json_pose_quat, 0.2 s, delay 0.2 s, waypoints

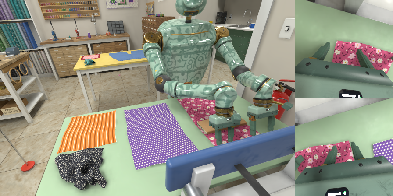R 654 -93 852, 34 -1 -94, -1 -100 1, 44. L 648 106 850, 33 1 -94, 0 -100 -1, 85. Base. Camera 995 -493 1338, -84 19 -51, 25 97 -5
{"right": {"position": [0.654, -0.093, 0.852], "rotation": [0.006, 0.985, -0.006, 0.172], "gripper": 0.044}, "left": {"position": [0.648, 0.106, 0.850], "rotation": [0.003, -0.986, 0.001, -0.170], "gripper": 0.085}, "base": [0.000, 0.000, 0.000]}

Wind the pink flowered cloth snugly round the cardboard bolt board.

{"right": {"position": [0.667, -0.084, 0.825], "rotation": [0.004, 0.987, -0.006, 0.160]}, "left": {"position": [0.666, 0.104, 0.824], "rotation": [0.004, -0.987, 0.001, -0.163], "gripper": 0.079}}
